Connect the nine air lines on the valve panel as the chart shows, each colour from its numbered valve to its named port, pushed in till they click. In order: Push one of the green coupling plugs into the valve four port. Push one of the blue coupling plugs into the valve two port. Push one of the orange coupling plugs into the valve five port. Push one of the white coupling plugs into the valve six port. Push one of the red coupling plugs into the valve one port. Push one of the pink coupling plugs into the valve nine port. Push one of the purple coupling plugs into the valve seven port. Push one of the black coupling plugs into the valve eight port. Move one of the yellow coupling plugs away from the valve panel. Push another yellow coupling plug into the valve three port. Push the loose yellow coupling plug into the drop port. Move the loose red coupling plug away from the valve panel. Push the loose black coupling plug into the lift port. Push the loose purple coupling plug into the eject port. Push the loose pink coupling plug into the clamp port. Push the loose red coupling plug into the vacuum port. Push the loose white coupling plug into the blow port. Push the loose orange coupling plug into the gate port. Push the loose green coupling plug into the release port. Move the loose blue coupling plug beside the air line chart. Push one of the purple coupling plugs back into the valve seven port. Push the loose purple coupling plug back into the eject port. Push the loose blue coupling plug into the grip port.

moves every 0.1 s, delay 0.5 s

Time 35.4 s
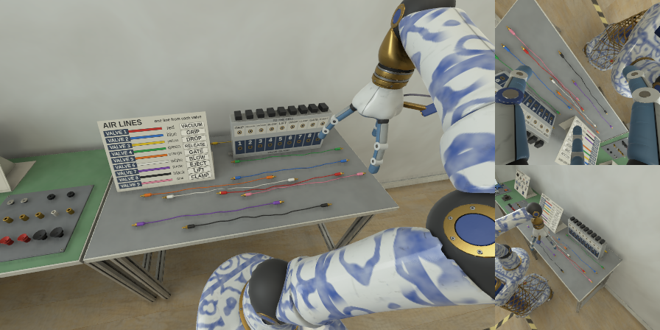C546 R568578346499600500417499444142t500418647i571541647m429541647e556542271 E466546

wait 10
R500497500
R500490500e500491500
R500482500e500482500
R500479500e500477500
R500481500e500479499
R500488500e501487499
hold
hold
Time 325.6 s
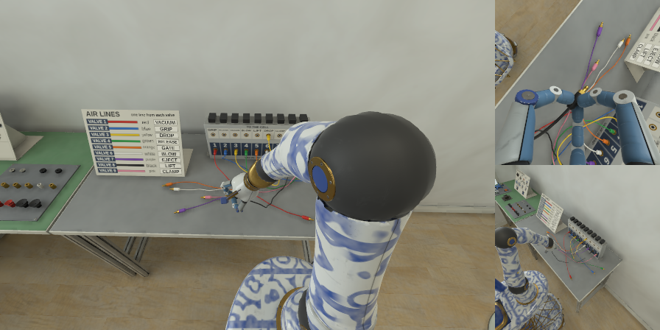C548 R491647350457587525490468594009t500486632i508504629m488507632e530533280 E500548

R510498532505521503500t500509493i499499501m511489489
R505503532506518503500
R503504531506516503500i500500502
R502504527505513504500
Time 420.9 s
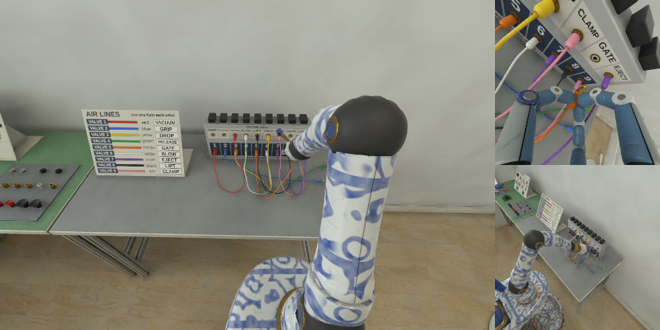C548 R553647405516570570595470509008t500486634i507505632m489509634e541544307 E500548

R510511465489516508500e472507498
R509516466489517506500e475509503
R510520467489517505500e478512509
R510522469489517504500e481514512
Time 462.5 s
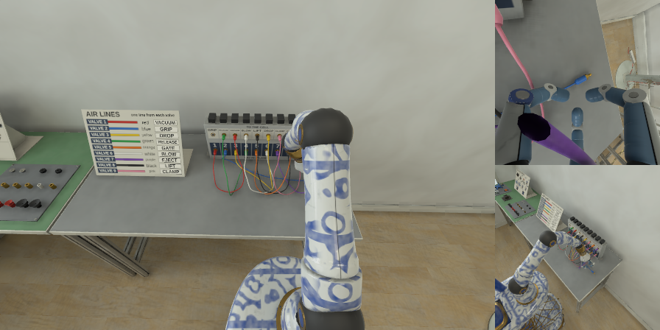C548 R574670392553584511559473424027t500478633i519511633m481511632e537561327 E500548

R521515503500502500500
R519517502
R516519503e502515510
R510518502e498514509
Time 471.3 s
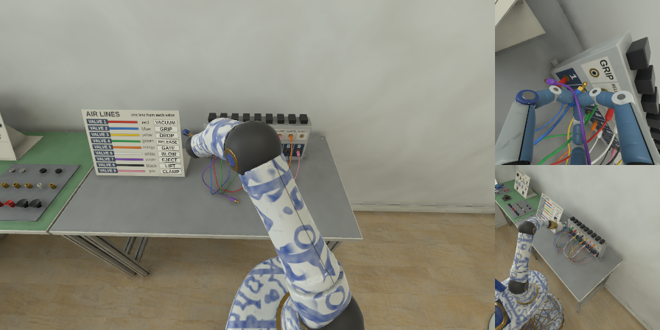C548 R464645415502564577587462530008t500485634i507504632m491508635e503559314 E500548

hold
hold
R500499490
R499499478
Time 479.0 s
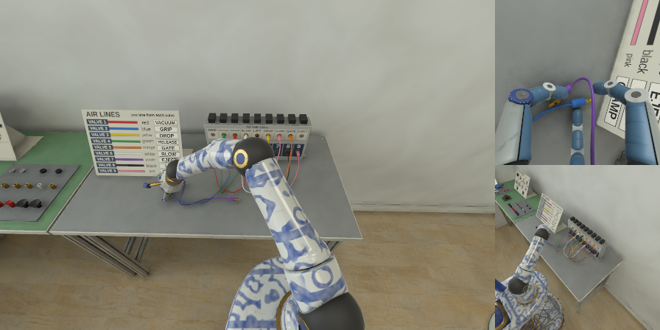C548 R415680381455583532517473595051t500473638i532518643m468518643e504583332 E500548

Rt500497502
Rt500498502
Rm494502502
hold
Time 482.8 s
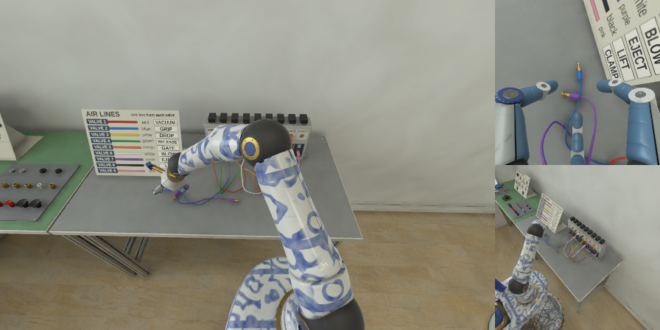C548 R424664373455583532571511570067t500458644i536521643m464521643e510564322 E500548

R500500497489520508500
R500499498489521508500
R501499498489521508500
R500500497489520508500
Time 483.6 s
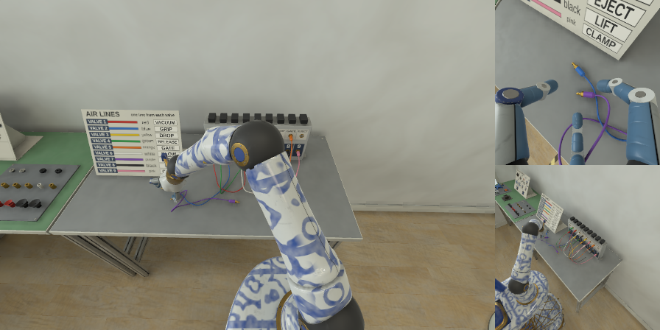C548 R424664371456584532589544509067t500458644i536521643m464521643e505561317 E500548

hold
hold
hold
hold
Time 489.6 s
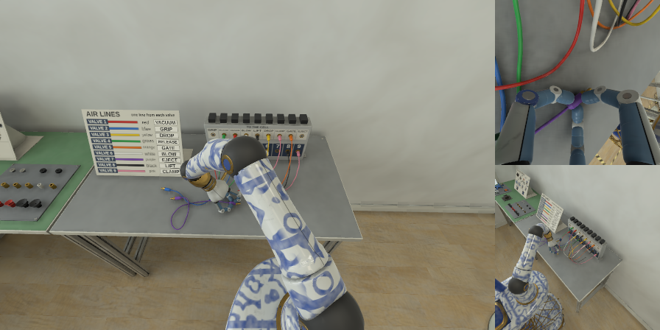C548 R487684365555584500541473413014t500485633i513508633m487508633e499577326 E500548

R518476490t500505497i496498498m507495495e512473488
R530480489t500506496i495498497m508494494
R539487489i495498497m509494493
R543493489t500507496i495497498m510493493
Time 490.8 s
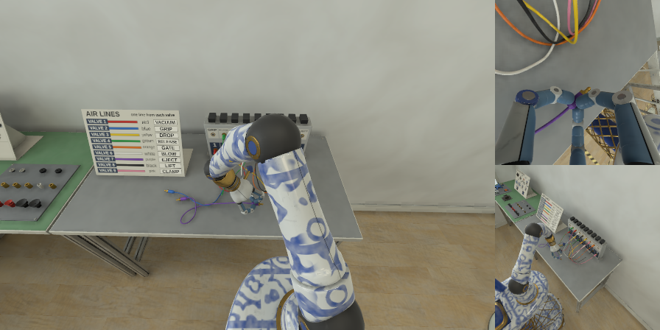C548 R513673357554584500542473413007t500486633i506503627m488508633e514558319 E500548

R544498496t500505497
R545498498500497500500i502502504m506494494
R546498498499497500500
R545497498500497499500
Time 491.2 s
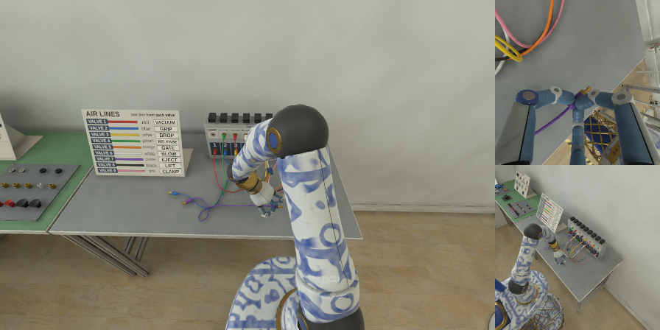C548 R531671353554584500542473413006t500486633i505503627m488508633e522551315 E500548

R544498499500497499500t500504496
R544498499500497500500i501500501
R545498498500497500500t500504497i501500502
R545498498500497500500i501500501
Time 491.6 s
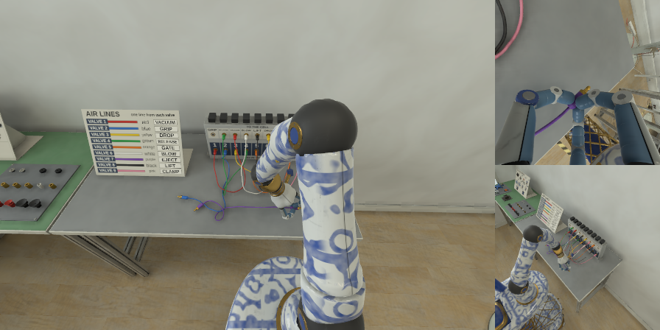C548 R550671351554584502545473415007t500486633i506503627m488508633e530547312 E500548

R544498498501497500500t500507496i499499500m508493493
R545498498501497500500t500508495i497499499m509492492
R545498498500496499500t500508494i496498499m510491491e512500500
R543498499500497499500i497498499
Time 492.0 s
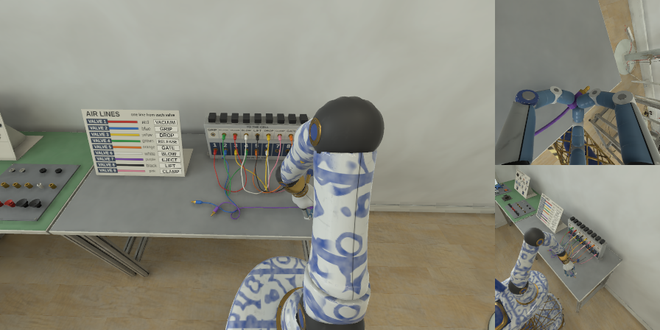C548 R568670351554584504548473417008t500486633i507504629m488508633e537545310 E500548

R536498499500497500500m510492491
R528498499t500508495
R516498499t500506496i499499501m508493493
Rt500505496i501500502m507494494
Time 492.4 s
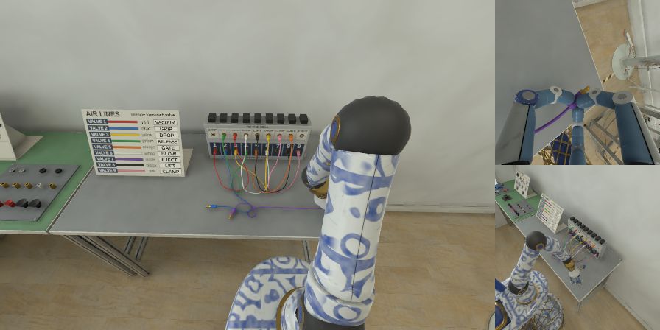C548 R587669350553584506552473419008t500486633i506504628m488508633e545545308 E500548

hold
R500500500
hold
hold
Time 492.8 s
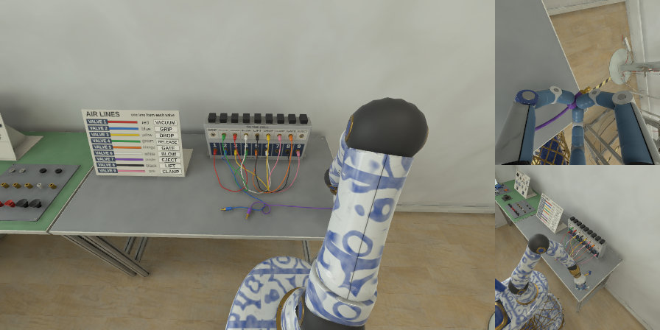C548 R603669349553584508555473421008t500486633i506504628m488508633e550545309 E500548

hold
hold
hold
hold
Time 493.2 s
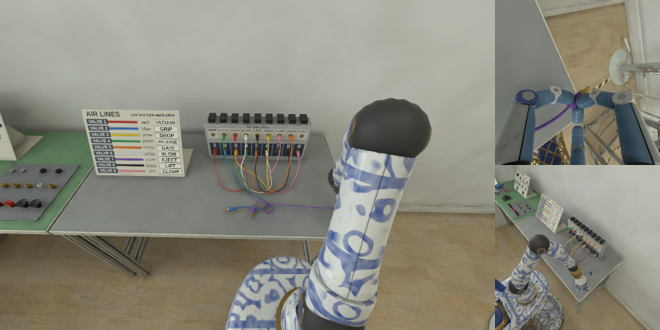C548 R604669349553584508555473421008t500486633i506504629m488508633e550545309 E500548

hold
R492505506501495500500
R484511512501490500500
R479514516500488500500
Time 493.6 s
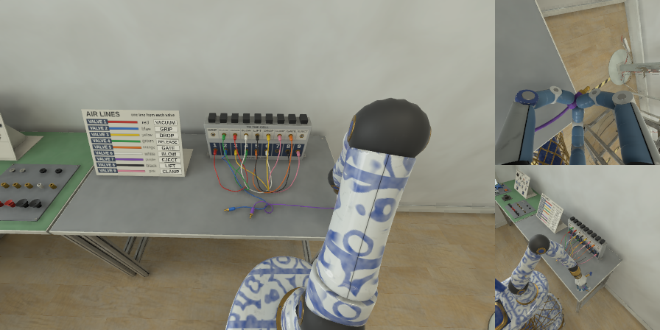C548 R604669349553584508555473421008t500486633i506504629m488508633e550546309 E500548

R479514516500488499500
R480516516500488500500
R481518514500489500500
R488518510501493500500
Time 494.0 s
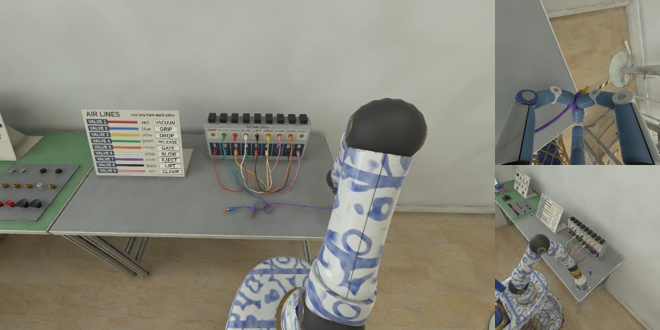C548 R602670351553584511559473423008t500486633i506504629m488508633e550546309 E500548

R495517505501496500500t500506496m507493493
R499511501i500499501
Ri500500501
hold
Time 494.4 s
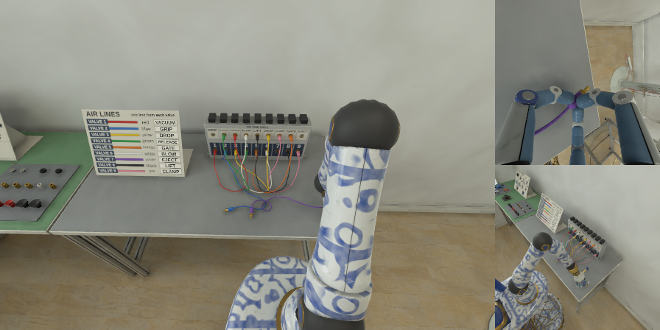C548 R594677358551584520570473435008t500486633i506504629m488508633e546550315 E500548

hold
Rt500504497m505495495
Rt500501499m502498498
Rt500499500i501500500m499500500
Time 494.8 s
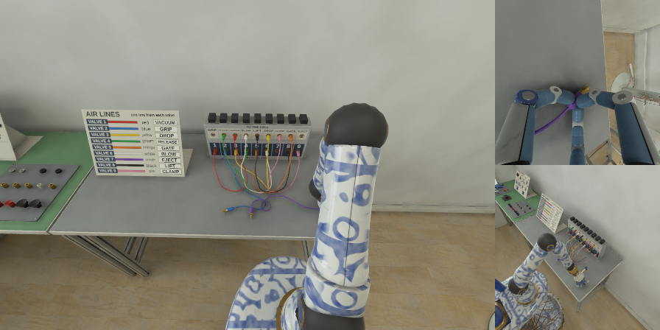C548 R591683360550584523574473438008t500486633i506504629m488508633e546554320 E500548

Rt500499500i501501500m499501500
Rt500498500i502501500m498501500
Rt500497500i503502500m498501500
Rt500494500i507504502m495502500
Ri509505503
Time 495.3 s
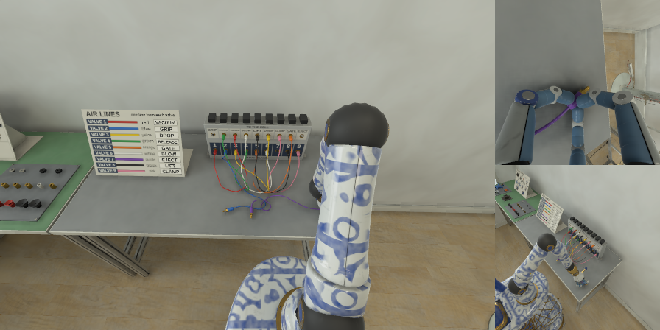C548 R591682360550584523574473438008t500486633i506504629m488508633e547554320 E500548

Rm496501499
Ri505503502m498501499
hold
hold
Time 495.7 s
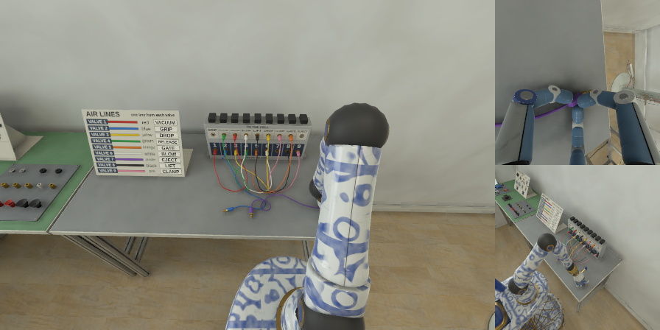C548 R591682360550584523574473438012t500483633i508505629m486509634e547554320 E500548

hold
hold
hold
hold
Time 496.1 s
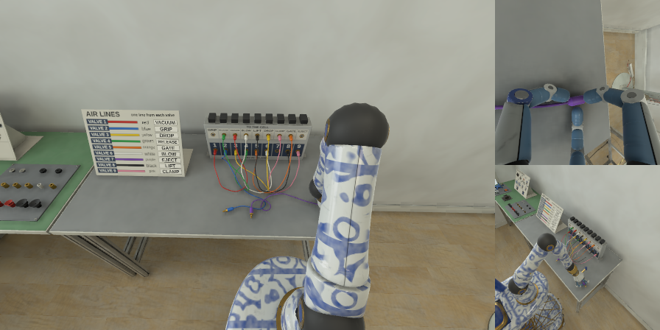C548 R591682360550584523574473438025t500478633i517510631m482511633e547554320 E500548

R500498500
R498487499500502501500
R496477497502505502500
R495478496507513503500
R495487497512522505500
R494494498515527507500
R494497498516527507500
R495497497516527507500
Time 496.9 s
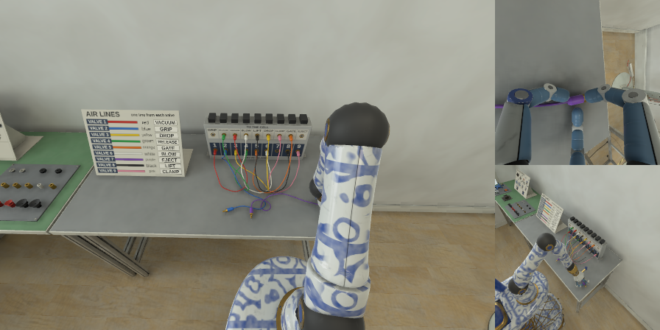C548 R591680359550584522573473437027t500478633i518510632m481511633e545552318 E500548

R495497498516527507500
R494497498516527507500
R494497497516528507500
R495497497516527507500
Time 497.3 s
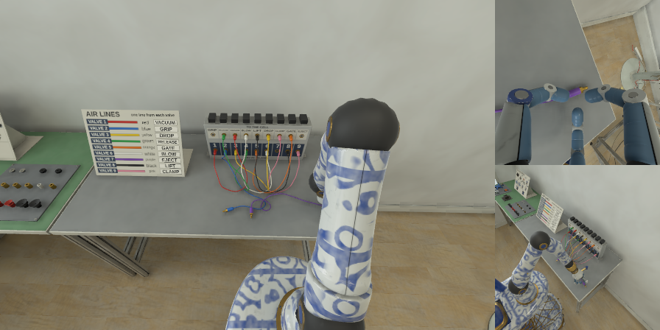C548 R589674358550584522555489417027t500478633i518510632m481511633e544548313 E500548

R495497498516527507500
R494497498516527508500
R494497497516527508500
R495497497516527507500
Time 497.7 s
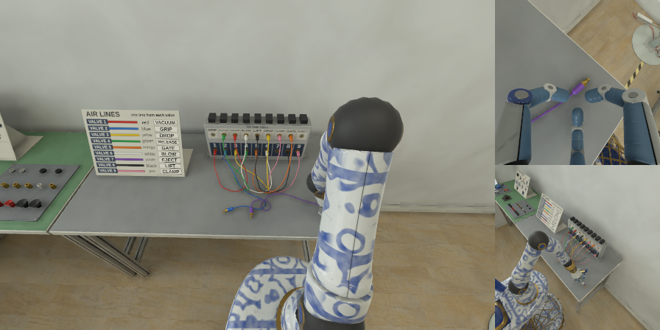C548 R586673357550584522518515403027t500478633i518510632m481511633e543546311 E500548

R495497498516527507500
R495497498516528507500
R495497497515527507500
R495498497514524507500
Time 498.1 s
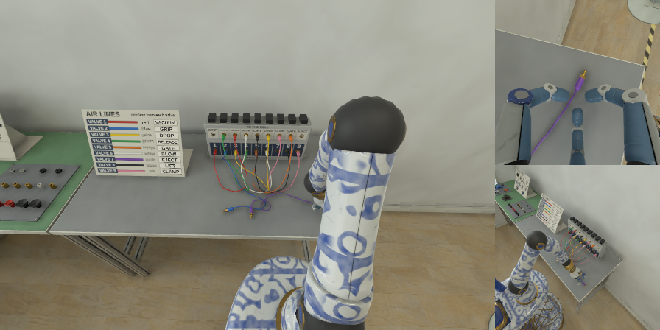C548 R584671356550584522477537410027t500478633i518510632m481511633e543545309 E500548

R496498498512520506500
R498499499507512503500
hold
hold
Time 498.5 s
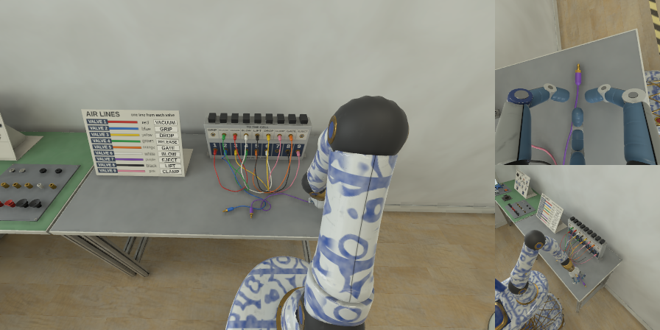C548 R582670355550584522441551437027t500478633i518510632m481511633e542544308 E500548

hold
R505504502500506500500i501501501
R511508505500511500500
R514511506499514500500
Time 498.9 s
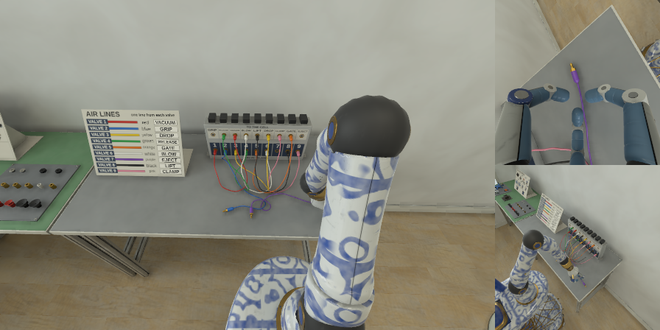C548 R580669354550584522423554466027t500478633i518510632m481511633e541543307 E500548

R515511506500516500500i501500500
R515511506500516500500
R516511507500515500500
R515514506500513500500
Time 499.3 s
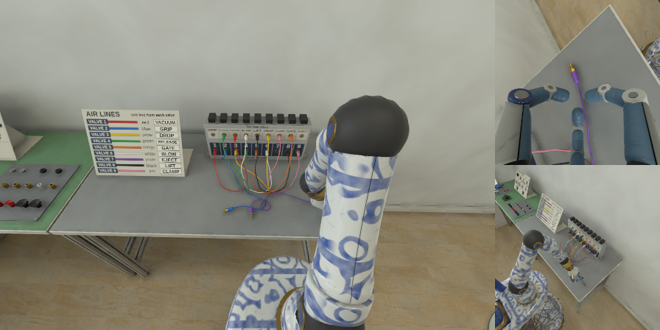C548 R581670355550584521422555469027t500478633i518510632m481511633e542544308 E500548

R512518504500511500500
R508518502500507500500
R504515501
R501508500
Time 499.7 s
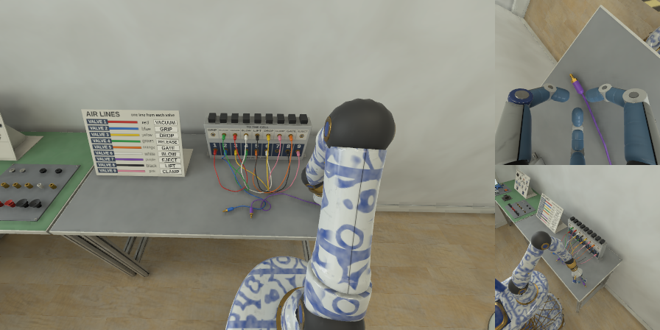C548 R587675357554584509417554486028t500478633i519511633m481511633e544550315 E500548

hold
hold
R500501500t500503499i498499500m502499500
Rt500505499i493497500m507496500
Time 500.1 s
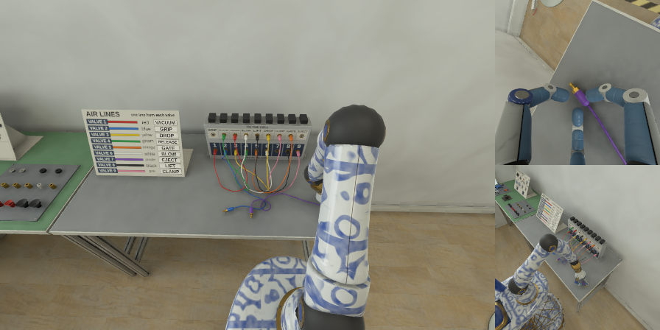C548 R592682358554584500416554499028t500478633i519511633m481511633e547557322 E500548

Rt500505500i491496500m509496500
R501501500t500504500i496498500m504498500
Rt500503500i498500500
Rt500501500i500501500m500501500
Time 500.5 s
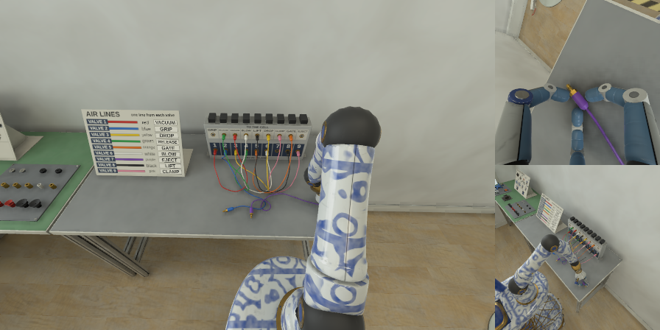C548 R593684359554584500416554499027t500478633i519510632m481510632e547558324 E500548

R500501500t500501499i496498498m504498498
Ri494497496m506497496
Rt500502499
Rt500502499i494498497m506498497
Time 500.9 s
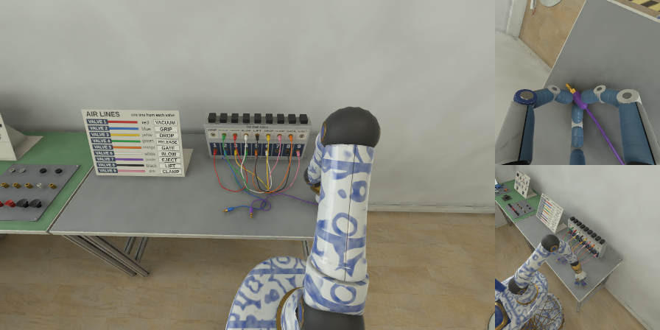C548 R593684359554584500416554499015t500484632i514507633m487507633e547558324 E500548

Rt500503499i493497496m506498497
R500498501m507498497
R498488501500499500500t500503499i492497495m508497496
R495475501500497500500i491497494m508497495
R486467500501489499500t500502499i490497494m509497495
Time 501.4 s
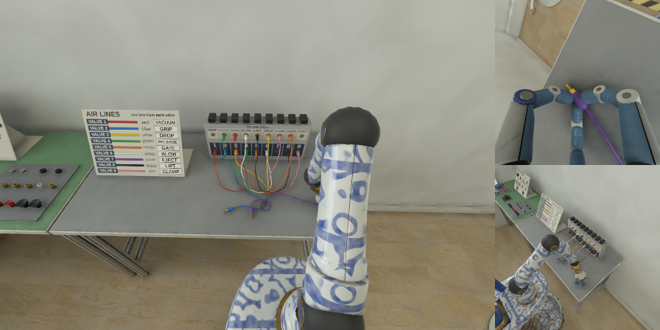C548 R593684359554584500416554499013t500485631i513506632m487506632e547558324 E500548

R479467502501481498500t500502499i489496493m510497494
R474472503501476498500t500502499i488496492m511497493
R475478503501475498500t500502499i487496491
R475481503501475498500t500503499i486496491m512496492
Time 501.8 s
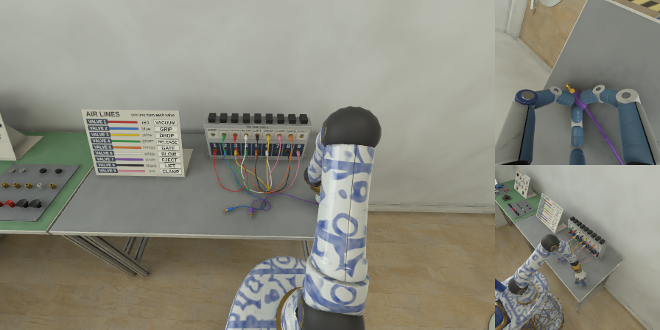C548 R592682359554584500416554499011t500487631i513506632m488505632e547557323 E500548

R475481503501475498500i486495490m513496491
R475481502501474498500i485495489m514496490
R474481503501474498500t500503499i484495488m515495490
R474484505502475498500
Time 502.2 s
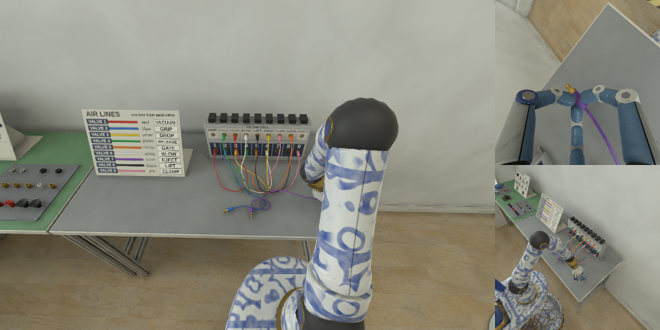C548 R584669360554583515420556480010t500488630i513505633m488505632e543547311 E500548

R473487509502475498500t500502500
R471493513502475498500m515495489
R470499518504476497500i483495487
R469504521506476498500m515496489
